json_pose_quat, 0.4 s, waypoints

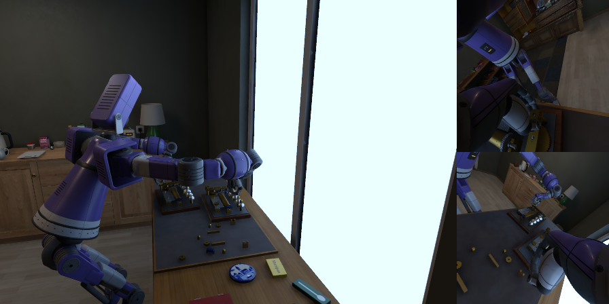R 472 -428 205, 0 0 -100, 18 98 0, 0, tips 17 39 106, 20 51 108, 6 43 68, -10 41 61. L 464 204 95, 2 -1 -100, 97 22 2, 17, tips 16 -30 124, 24 -63 125, 6 -62 125, -10 -42 56. Base. Camera -410 -1273 748, 68 68 -27, 71 -70 0
{"right": {"position": [0.472, -0.428, 0.205], "rotation": [0.000, -0.090, -0.996, 0.000], "gripper": 0.000, "thumb": [0.017, 0.039, 0.106], "index": [0.020, 0.051, 0.108], "middle": [0.006, 0.043, 0.068], "ring": [-0.010, 0.041, 0.061]}, "left": {"position": [0.464, 0.204, 0.095], "rotation": [0.013, 0.623, 0.782, 0.002], "gripper": 0.017, "thumb": [0.016, -0.030, 0.124], "index": [0.024, -0.063, 0.125], "middle": [0.006, -0.062, 0.125], "ring": [-0.010, -0.042, 0.056]}, "base": [0.000, 0.000, 0.000]}

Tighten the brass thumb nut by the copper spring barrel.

{"right": {"thumb": [0.018, 0.041, 0.105], "index": [0.020, 0.049, 0.107], "middle": [0.006, 0.043, 0.069]}, "left": {"position": [0.464, 0.203, 0.095], "rotation": [0.008, 0.833, 0.553, 0.004], "gripper": 0.002, "thumb": [0.014, -0.049, 0.117], "index": [0.023, -0.052, 0.122], "middle": [0.006, -0.054, 0.122], "ring": [-0.010, -0.043, 0.056]}}
